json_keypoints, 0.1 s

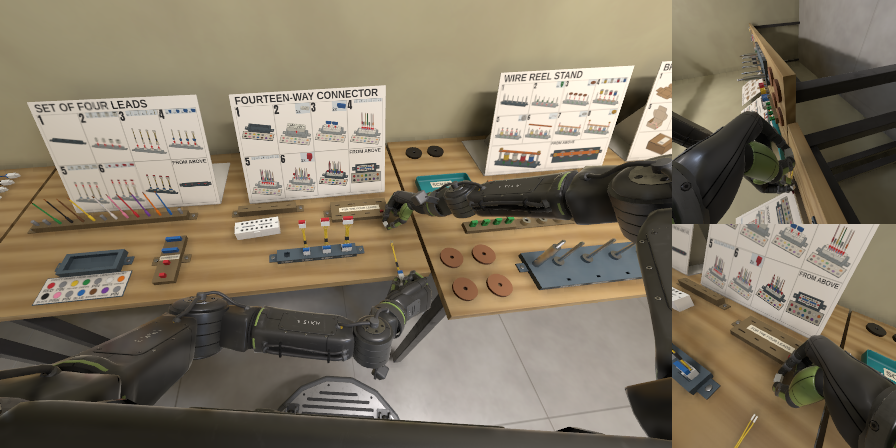R 564 -119 824, -16 41 -90, 93 37 1, 3, tips 15 34 124, 16 59 126, 6 44 68, -10 42 60, -22 41 55. L 383 -143 827, 84 7 -54, -10 99 -3, 2, tips 15 -35 124, 16 -58 126, 7 -45 63, -11 -43 56, -22 -42 51. Base. Head 3 53. Camera 98 2 1420, 60 3 -80, 5 -100 0
{"right": {"points": [582.9, -168.5, 931.9, 553.3, -123.0, 824.3, 574.5, -114.6, 824.5], "thumb": [15.2, 33.6, 124.2], "index": [15.8, 59.0, 125.6], "middle": [6.4, 43.8, 68.2], "ring": [-10.4, 41.5, 60.3], "little": [-21.9, 40.5, 54.6]}, "left": {"points": [282.8, -151.0, 891.9, 382.3, -131.8, 826.7, 384.6, -153.6, 827.4], "thumb": [15.3, -34.6, 124.2], "index": [15.7, -58.1, 125.7], "middle": [6.9, -45.2, 63.3], "ring": [-10.5, -43.0, 56.1], "little": [-22.0, -41.7, 51.1]}, "base": [0.0, 0.0, 0.000], "head": [0.052, 0.919]}

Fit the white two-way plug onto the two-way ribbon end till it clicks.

{"right": {"points": [583.2, -168.1, 927.0, 554.5, -122.3, 819.3, 573.1, -114.9, 819.4], "thumb": [15.8, 36.3, 123.3], "index": [16.0, 56.4, 124.6], "middle": [6.4, 43.8, 70.1], "ring": [-10.4, 41.0, 61.8], "little": [-20.9, 39.5, 55.6]}, "left": {"points": [283.1, -150.9, 892.1, 382.6, -132.6, 826.9, 384.7, -152.5, 827.5], "thumb": [16.3, -39.2, 123.1], "index": [16.8, -54.1, 124.7], "middle": [6.4, -44.1, 65.4], "ring": [-10.5, -42.5, 57.6], "little": [-21.3, -41.7, 51.8]}, "base": [0.1, 0.0, 0.000]}
